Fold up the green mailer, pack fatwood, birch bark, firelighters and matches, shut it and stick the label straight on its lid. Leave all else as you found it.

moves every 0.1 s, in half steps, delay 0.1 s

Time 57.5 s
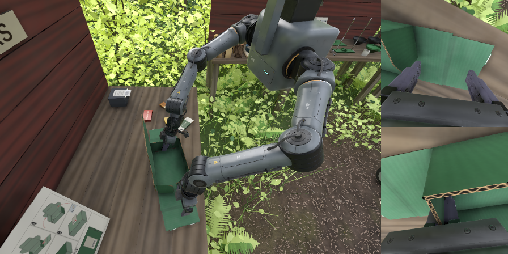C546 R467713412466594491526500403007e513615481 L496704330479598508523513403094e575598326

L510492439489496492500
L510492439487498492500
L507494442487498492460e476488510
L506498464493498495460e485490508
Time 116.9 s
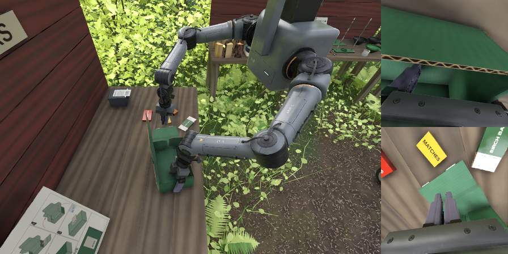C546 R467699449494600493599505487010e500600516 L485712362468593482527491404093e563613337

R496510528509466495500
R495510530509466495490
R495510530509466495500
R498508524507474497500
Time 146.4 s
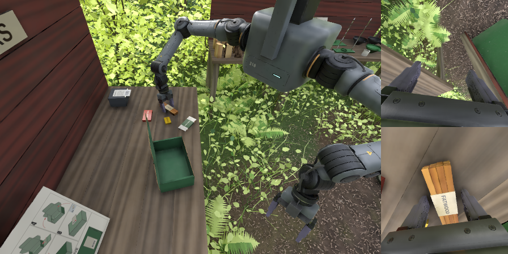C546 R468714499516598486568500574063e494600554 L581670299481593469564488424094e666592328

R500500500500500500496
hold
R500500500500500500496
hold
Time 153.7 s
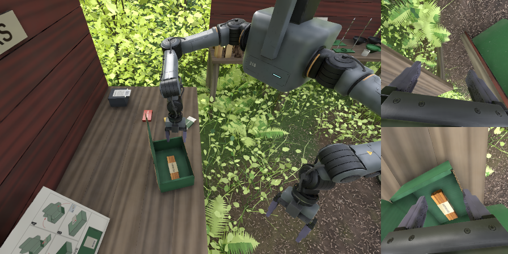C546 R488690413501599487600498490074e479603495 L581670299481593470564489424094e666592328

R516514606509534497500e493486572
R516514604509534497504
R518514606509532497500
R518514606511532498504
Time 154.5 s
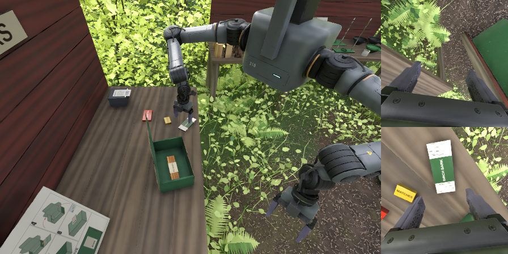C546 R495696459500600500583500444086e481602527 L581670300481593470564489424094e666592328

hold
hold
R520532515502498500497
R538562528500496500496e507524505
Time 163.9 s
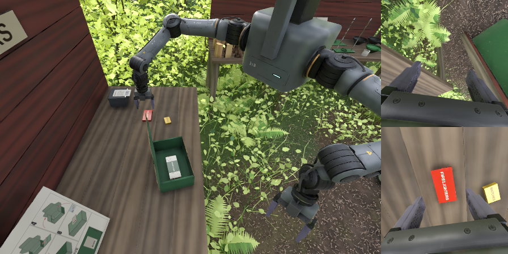C546 R434696481500600500600500503085e480589526 L581670299481593469564488424094e666592328

hold
R500532498500500500497
R500566498
R502568498500498500500
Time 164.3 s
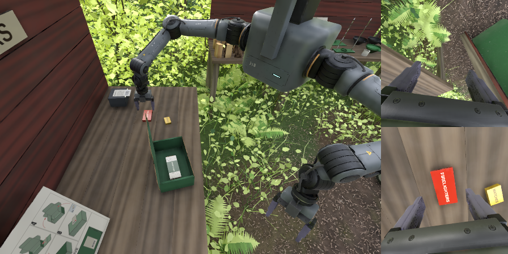C546 R434703481500600500600500503085e479593524 L581670300481593470564488424094e666592328

R502554500500498500496
R500544500
R498538500
R500522500
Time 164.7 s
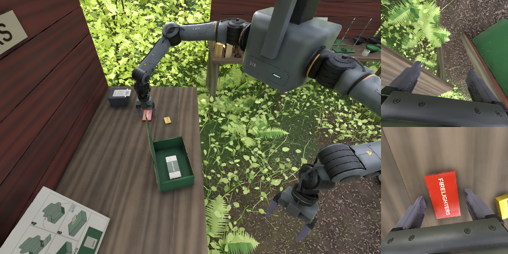C546 R434714481500600500600500504081e479599520 L581670300481593469564488424094e666592328

hold
hold
R498500500500500500496
hold
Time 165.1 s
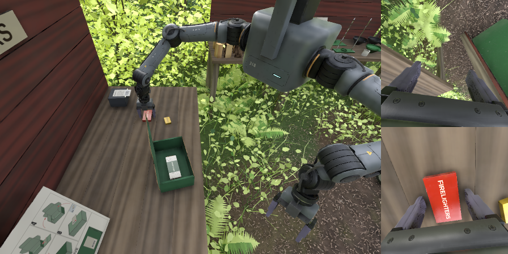C546 R434715481500600500600500504081e479599519 L581670300481593470564488424094e666592328

hold
hold
R500500500500500500496
hold
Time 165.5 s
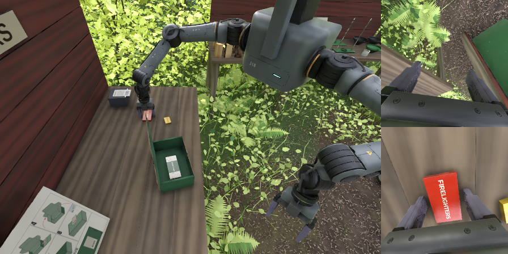C546 R434715481500600500600500504073e479600519 L581670300481593470564488424094e666592328

R500500500500500500496
hold
R500498500500500500496
hold
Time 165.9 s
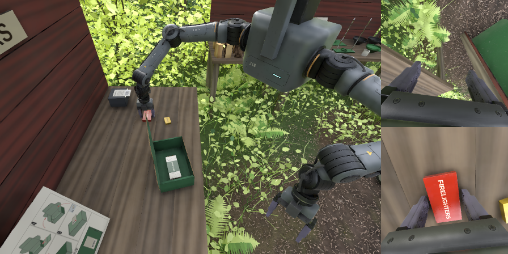C546 R434715481500600500600500504065e479599519 L581670299481593469564488424094e666592328

R500500500500500500496
hold
R500500500500500500496
R500500500
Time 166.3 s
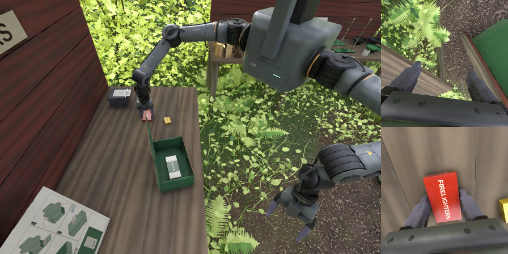C546 R434715481500600500600500504057e479599519 L581670299481593469564488424094e666592328

R500500500500500500496
hold
R500500500500500500496
hold
R500500500500500500496
R500500500500500500505
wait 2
R504458499e499470516
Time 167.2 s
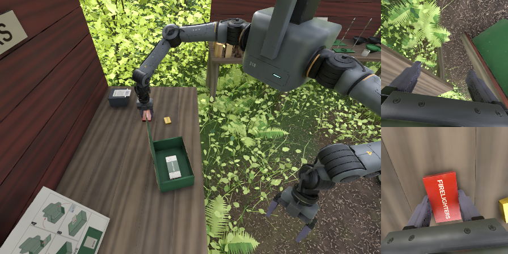C546 R434715481500600500600500504054e479599519 L581670299481593469564488424094e666592328

R513420494e501450533
R533418485500498500500e506454539
R557438475500496500500e508464536
R575450463500496500500
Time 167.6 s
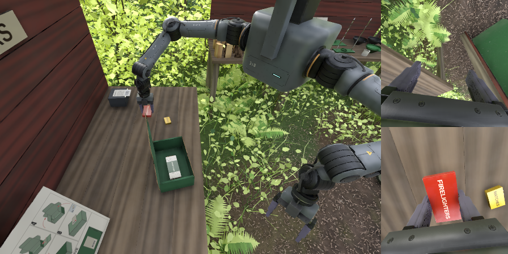C546 R440700478500600500600500505054e480590527 L581670300481593470564489424094e666592328

R580456458500496498500
R573462451500494498500
R566470444500494500500
R557476434500496500500
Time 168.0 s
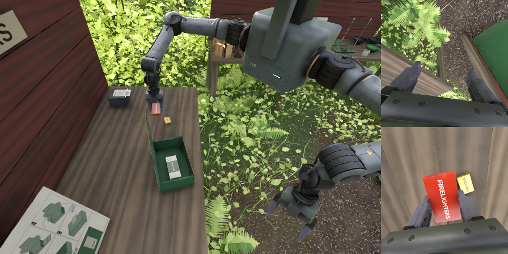C546 R456691468500600500600500509054e480587528 L581670300481593470564489424094e666592328

R548482425500496498500e486488445
R538492413500494498500
R529496405500494500500
R526500403500494500500
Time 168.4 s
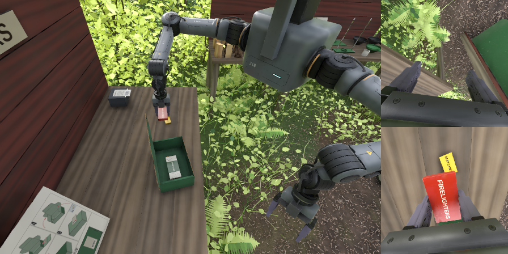C546 R466688451500600500599500513054e477586513 L581670300481593469564488424094e666592328

R526502403
R524502401498496500500e505502408
R524502401498494500500 Le500498500
R522500400500494500500
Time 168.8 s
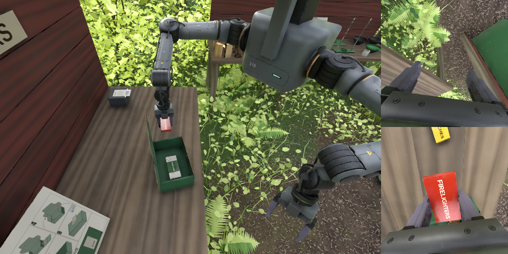C546 R472688429500600500599500517054e478586492 L581670299481593469564488424094e666592328

R522500398500494500500
R524504401
R526500403500496502500
R524500402500494502500
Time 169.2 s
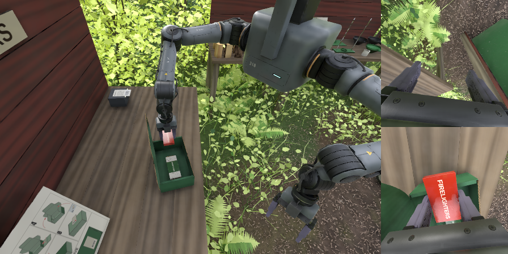C546 R477688406500600500598500520054e484589470 L581670300481593469564488424094e666592328

R524502401498494500500
R524500401498494500500
R521502408
R513502443500498502500
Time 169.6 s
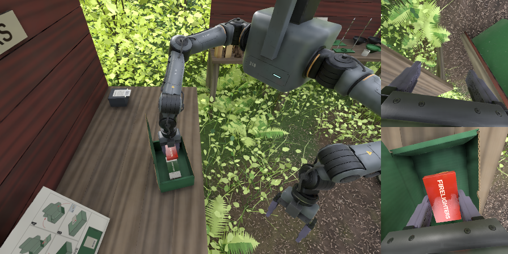C546 R482689384501600500597499525054e498593449 L581670300481593469564488424094e666592328

R503498482
hold
hold
R500532498
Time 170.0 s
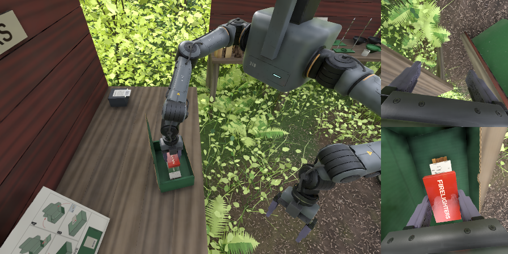C546 R483689380500600500597500525054e500593447 L581670300481593470564489424094e666592328

R502562498
R502566502
R498552502
R498540500
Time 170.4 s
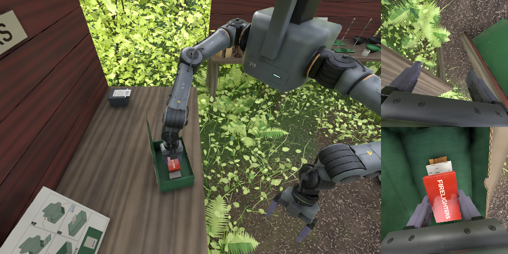C546 R483700380500600500597500525054e504602444 L581670300481593470564488424094e666592328

R500528500500500500519
R500514500
hold
hold
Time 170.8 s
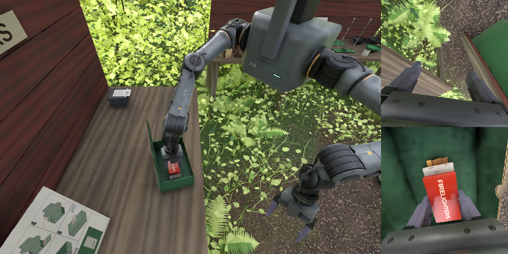C546 R483706380500600500597500525062e506605443 L581670299481593469564488424094e666592328

R500500500
hold
hold
hold
R500456500e480464509
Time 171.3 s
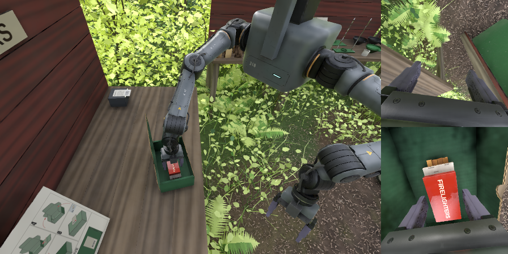C546 R483706379500600500597500525073e506605443 L581670299481593470564488424094e666592328

R500416502e465434517
R494410511500494500500
R496430528500486500503
R491462555500472500500
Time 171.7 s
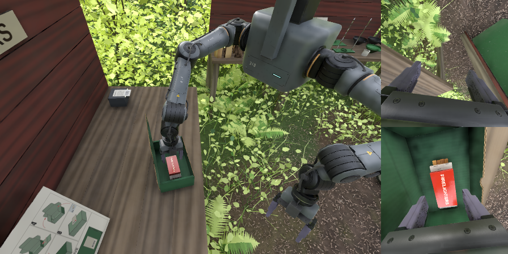C546 R483688382499600500595501530073e497591450 L581670299481593469564488424094e666592328

R487492581500460500504
R483508596502454498500
R482512598502452498505
R485512597500452500500e460478585
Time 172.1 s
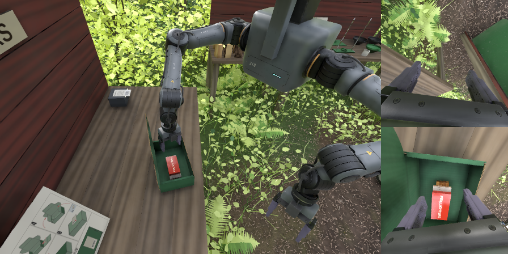C546 R479688402500600500580500560078e485586468 L581670300481593470564489424094e666592328

R484512599500452500500e466478586
R484510599500452498500e473482583
R482510598500452500504e479482582
R483512596500452500500e483488582
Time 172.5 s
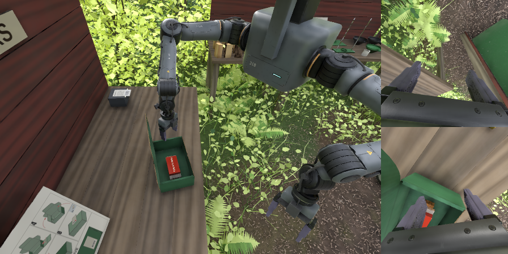C546 R476691424500600499552501585082e479581487 L581670299481593469564489424094e666591328

R485514597502452498500e486504589
R483510596500452500500e491506592
R484512599500452500503e496516599
R483510596500452500500e504530604
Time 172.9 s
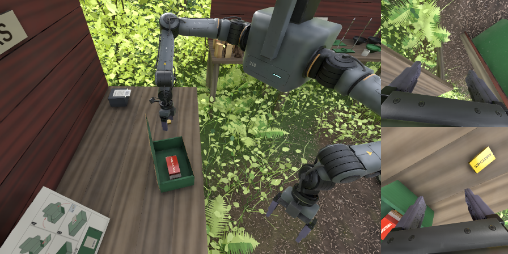C546 R472693446500600499517501599085e477583508 L581670299481593470564489424094e666591328

R485512597500450500500e511524599 Le500502500
R484512599502450500500e515518596 Le500494500
R484510591500454500500
R491508555500472500500
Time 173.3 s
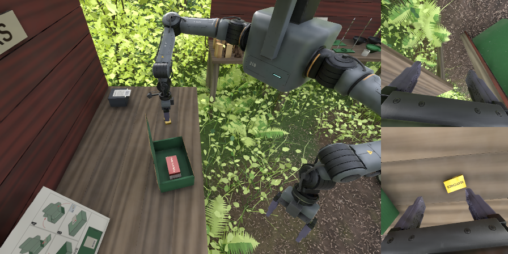C546 R469696467500600500480500598085e480587529 L581670299481593470564489424094e666592328

R497502518
hold
hold
R500534500502496500500
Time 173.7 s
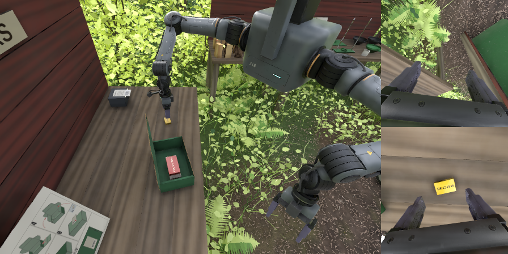C546 R468696469500600500476500597085e481587531 L581670299481593469564488424094e666592328

R498566502500492500497
R500566500500492500500
R500554500
R500546500
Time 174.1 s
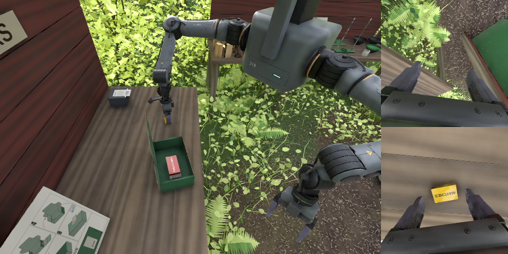C546 R468710470500600500472500596082e480594526 L581670299481593469564488424094e666592328

R500538500
R500520500
hold
hold
